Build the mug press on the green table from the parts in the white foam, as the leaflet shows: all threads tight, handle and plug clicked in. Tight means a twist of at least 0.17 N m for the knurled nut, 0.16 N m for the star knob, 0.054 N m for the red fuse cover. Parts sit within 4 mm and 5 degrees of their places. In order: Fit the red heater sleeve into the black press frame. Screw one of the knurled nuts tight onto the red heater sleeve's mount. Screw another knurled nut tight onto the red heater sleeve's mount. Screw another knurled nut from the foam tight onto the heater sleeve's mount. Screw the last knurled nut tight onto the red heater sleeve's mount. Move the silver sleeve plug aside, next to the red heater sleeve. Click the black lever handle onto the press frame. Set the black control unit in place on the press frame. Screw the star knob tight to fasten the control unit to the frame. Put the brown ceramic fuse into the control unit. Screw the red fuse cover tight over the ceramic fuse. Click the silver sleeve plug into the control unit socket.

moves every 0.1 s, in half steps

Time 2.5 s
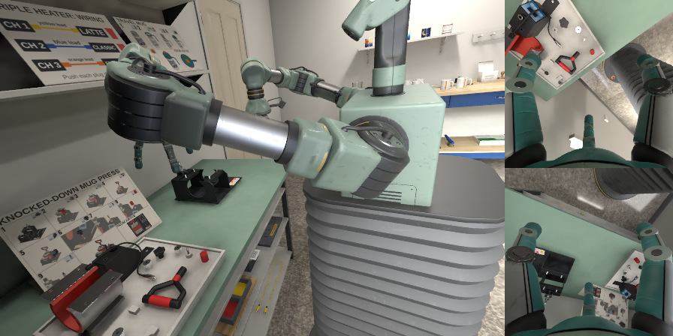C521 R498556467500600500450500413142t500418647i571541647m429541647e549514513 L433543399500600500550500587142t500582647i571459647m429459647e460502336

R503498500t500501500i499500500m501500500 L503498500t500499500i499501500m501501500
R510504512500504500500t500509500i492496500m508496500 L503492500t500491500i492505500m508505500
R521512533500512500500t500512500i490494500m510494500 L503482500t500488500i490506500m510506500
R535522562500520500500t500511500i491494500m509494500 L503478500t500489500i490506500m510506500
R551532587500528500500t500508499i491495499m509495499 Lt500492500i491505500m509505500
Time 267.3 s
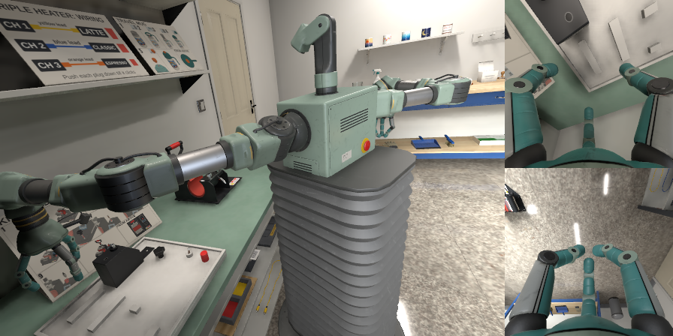C521 R652595543500600500442500581014t500485647i513507646m487507646e682541481 L359597366500600500593500464100t500558647i550471646m450471647e429539356

B515472499
B521461499
B525456499
B525457499
B520463498
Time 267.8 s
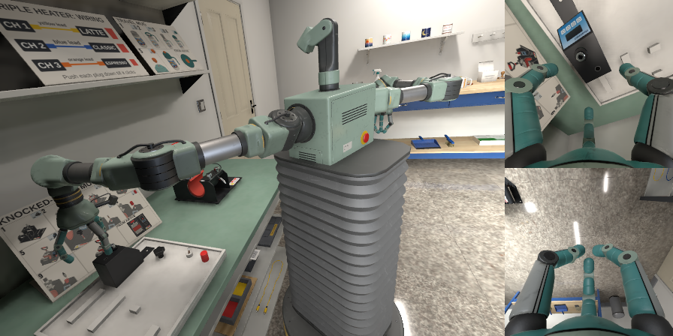C521 R661596566500600499442500581014t500485647i513508646m487507646e690542501 L368596389500600500593500463100t500558647i550471646m450471647e437539377

B513476499
B505491500
hold
hold
hold
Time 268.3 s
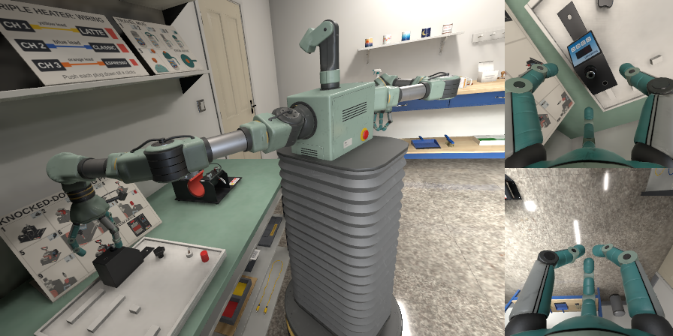C521 R663594569500600500442500582014t500485647i513507646m487507646e693541506 L370597393500600500593500463100t500558647i550471646m450471647e440539384

hold
hold
hold
hold
hold
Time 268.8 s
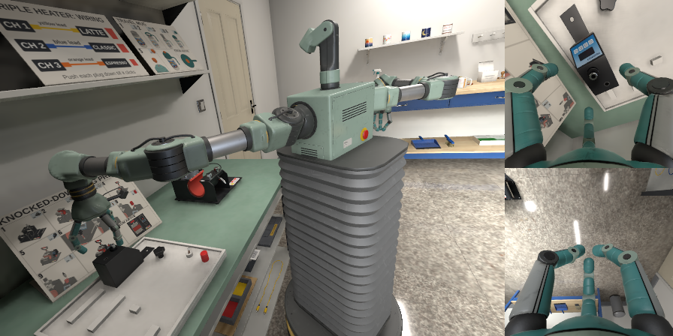C521 R664595571500600500442500581014t500485647i513508646m487507646e693541507 L370596395500600500593500463100t500558647i550471646m450471647e440538384

hold
hold
hold
hold
L506518500
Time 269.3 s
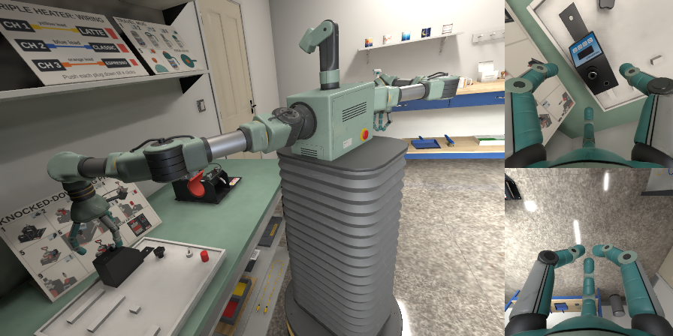C521 R663595571500600500442500581014t500485647i513508646m487507646e693541507 L370597394500600500593500463100t500558647i550471646m450471647e440538384

L506540497
L506556497
L504556498
L503554500
L503548500
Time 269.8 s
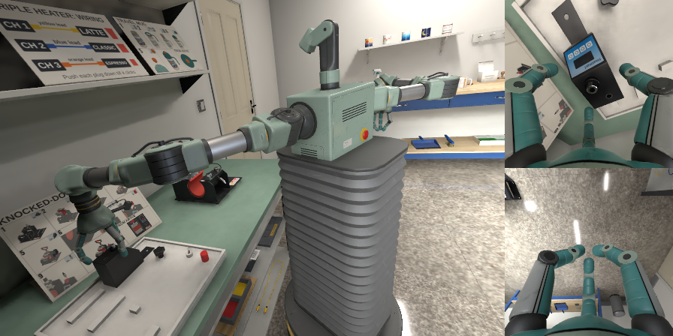C521 R663595570500600500442500581014t500485647i513508646m487507646e693541507 L371607394500600500593500463100t500558647i550471646m450471647e440540384

L503532500
hold
L501502499
hold
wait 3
L503496500
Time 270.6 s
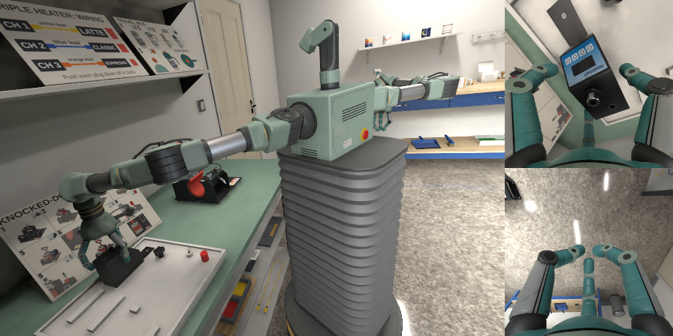C521 R663595570500600500442500581014t500485647i513508646m487507646e693541507 L371612394500600500593500463100t500558647i550471646m450471647e439541384

L504496501
hold
hold
hold
Lt500494500i496502500m503502500
Lt500487500i489506500m510506500
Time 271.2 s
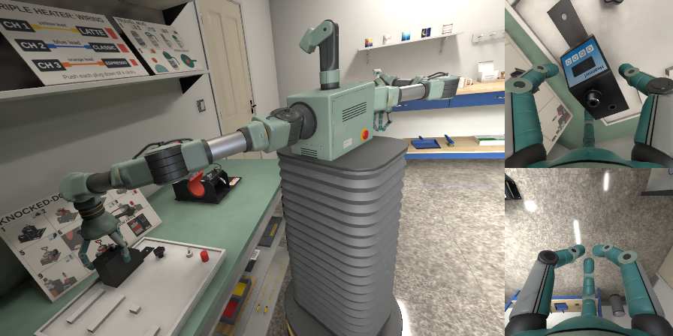C521 R663595570500600500442500581014t500485647i513508646m487507646e693541507 L371612394500600500593500463096t500555647i549472646m451472647e439541384

hold
Li490506500m510506500
Lt500502500i490506500m510506500
Li490506500m500500499
Li490507500m498499500
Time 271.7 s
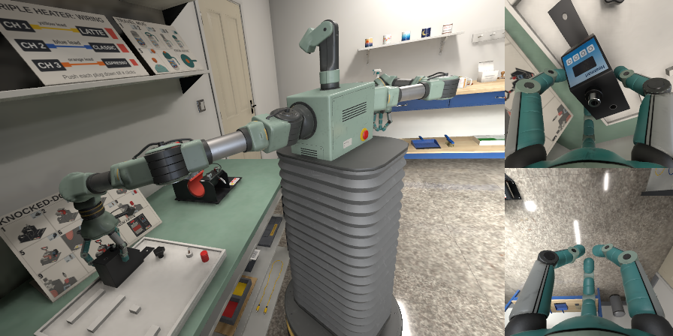C521 R663595570500600500442500581014t500485647i513508646m487507646e693541507 L371612395500600500593500463075t500550647i535478647m461477647e439541384

Li490507500
Lt500493499i493506498m510506499
Lt500479496i480513492m527516492
Lt500467491i469520483m539523483
Lt500465489i468522481m533522483
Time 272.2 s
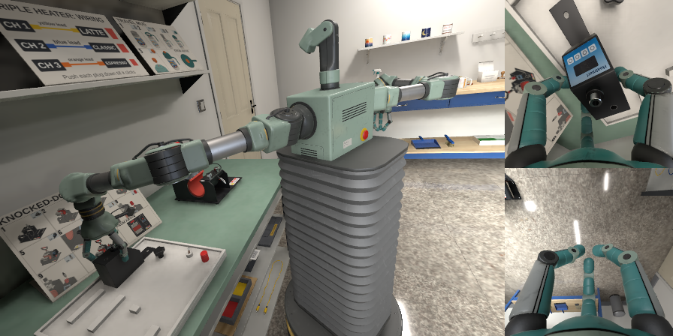C521 R663595570500600500442500581014t500485647i513508646m487507646e693541507 L371612394500600500593500463052t500548646i518481643m481480642e439541384

L503492500t500459487i474525483m523523487
L503474500t500461488i485525488m511523492
L501456501i489526490m507524493
L501440501i491527489m507525492
L503434500i482522485m519521486
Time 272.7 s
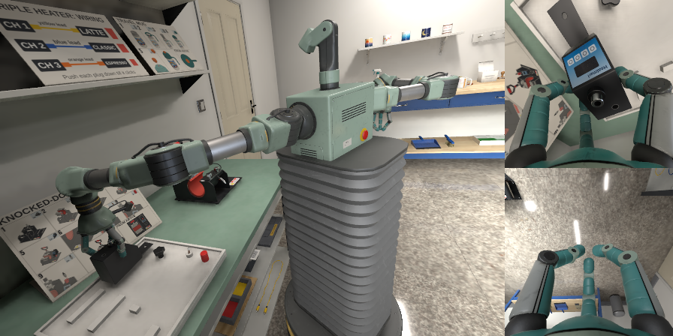C521 R663595570500600500442500581014t500485647i513508646m487507646e693541507 L371606394500600500593500463047t500549646i513482642m484482642e440541383

L504448501
hold
hold
Li485522487m514521488
hold
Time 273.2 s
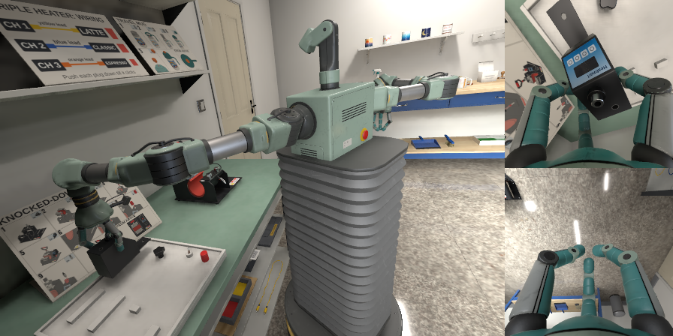C521 R663595570500600500442500581014t500485647i513508646m487507646e693541507 L371602394500600500593500463045t500549646i510481641m489481641e440540382

L503492500
Li486523487m513522488 B502496500
B508486500
B516472501
B522461501
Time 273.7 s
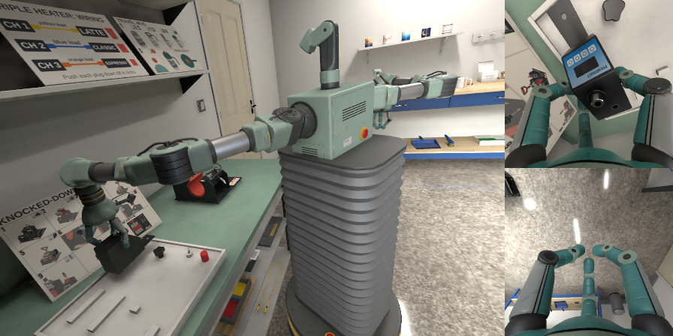C521 R665594575500600501442500581014t500485647i513507646m487507646e695542514 L373603399500600501593500463045t500549646i510481641m489482641e443540388

B525456501
Li487524487m513523488 B525457501
B521464501
B513477500
hold
